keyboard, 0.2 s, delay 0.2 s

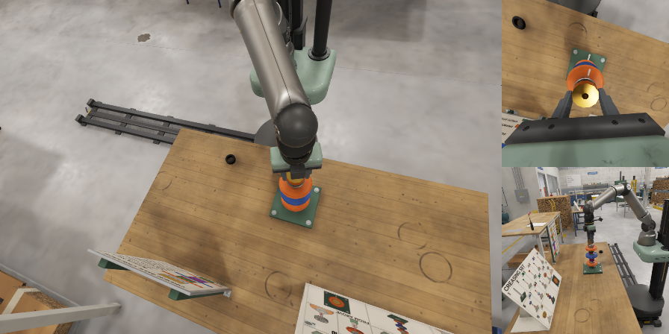R 21 599 259, 0 100 0, 100 0 4, 48. Base. Camera 1632, -15 89 43, 99 16 0

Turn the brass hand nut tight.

> x10
